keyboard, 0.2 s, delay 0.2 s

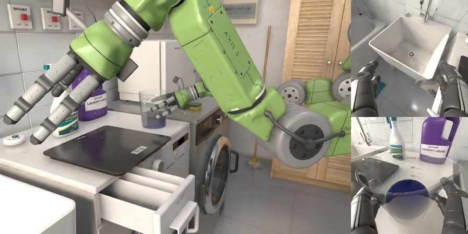R -82 285 1079, -92 38 -6, -7 0 100, 126, tips 18 -75 146, 18 74 146, -18 58 147, -18 -65 146. L -182 102 382, -70 71 -4, -7 0 100, 126, tips 18 74 147, 18 -74 147, -18 -74 147, -18 74 147. Camera 1211, 0 29 96, 100 0 0

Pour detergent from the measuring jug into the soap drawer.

R> x29 thumb 0 17 2 index 0 -23 0 middle 0 -27 -5 ring 0 26 -4
